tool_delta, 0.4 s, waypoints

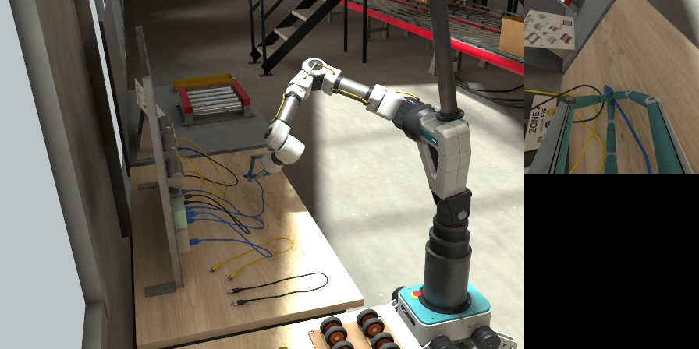R -105 934 1961, -53 60 60, 40 80 -45, 2, tips 0 -6 198, 8 3 199, -7 3 199. Base. Camera 986, -3 43 90, 100 7 0

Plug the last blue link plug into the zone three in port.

R482487477502454466498t500502499i493497497m506498498 B500500500
